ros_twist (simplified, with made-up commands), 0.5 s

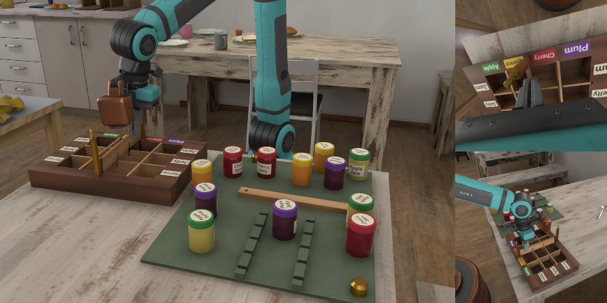R 619 -163 83, -1 -13 -99, -18 98 -12, 4. Camera 1388 472 467, -82 -40 -42, -44 90 -1

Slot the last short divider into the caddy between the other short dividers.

twist: {linear: {x: -0.002, y: 0.007, z: -0.007}, angular: {x: 0.00, y: 0.00, z: 0.00}}
gripper: {position: 0.000}
